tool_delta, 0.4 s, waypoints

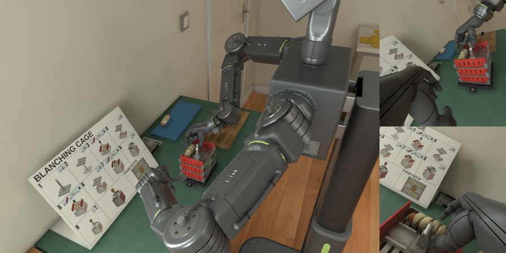R -27 740 878, -29 94 -20, -88 -18 45, 20, tips 12 17 104, 13 63 106, 5 37 62, -8 34 54, -18 33 49. L -100 722 667, 28 93 24, 32 14 -94, 18, tips 14 -18 90, 14 -61 91, 5 -36 62, -8 -34 56, -18 -33 50. Base. Camera 855, -3 59 81, 100 5 0

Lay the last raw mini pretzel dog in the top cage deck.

R463530463501500499499t500501500i500500500m500500500r500500500l500500501 L501500500500500500501t500500500i501500501m500500500r500500499l500500500 B500500500
